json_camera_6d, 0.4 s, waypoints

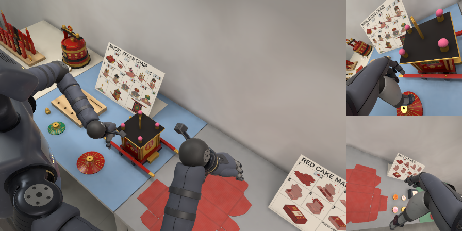R 125 181 941, -6 68 73, 89 -29 34, 96, tips 15 -12 123, 21 106 124, 4 106 125, -13 107 122, -28 104 102. L -284 115 1481, -5 68 73, -15 72 -68, 37, tips 14 -11 124, 15 -82 125, 6 -44 74, -10 -40 66, -22 -39 60. Camera 1353, 6 -68 -73
{"right": {"position": [0.125, 0.181, 0.941], "rotation": [-0.448, -0.670, 0.591, 0.892, -0.293, 0.344], "gripper": 0.096, "thumb": [0.015, -0.012, 0.123], "index": [0.021, 0.106, 0.124], "middle": [0.004, 0.106, 0.125], "ring": [-0.013, 0.107, 0.122], "little": [-0.028, 0.104, 0.102]}, "left": {"position": [-0.284, 0.115, 1.481], "rotation": [0.987, 0.148, -0.066, -0.153, 0.720, -0.677], "gripper": 0.037, "thumb": [0.014, -0.011, 0.124], "index": [0.015, -0.082, 0.125], "middle": [0.006, -0.044, 0.074], "ring": [-0.010, -0.040, 0.066], "little": [-0.022, -0.039, 0.060]}}

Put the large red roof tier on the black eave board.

{"right": {"position": [0.124, 0.181, 0.941], "rotation": [-0.447, -0.670, 0.592, 0.893, -0.293, 0.343], "gripper": 0.096, "thumb": [0.015, -0.012, 0.123], "index": [0.021, 0.106, 0.124], "middle": [0.004, 0.106, 0.125], "ring": [-0.013, 0.107, 0.122], "little": [-0.028, 0.104, 0.102]}, "left": {"position": [-0.406, 0.189, 1.552], "rotation": [0.992, 0.122, -0.041, -0.118, 0.725, -0.678], "gripper": 0.037, "thumb": [0.014, -0.012, 0.124], "index": [0.015, -0.083, 0.126], "middle": [0.006, -0.044, 0.074], "ring": [-0.010, -0.040, 0.067], "little": [-0.021, -0.039, 0.060]}}
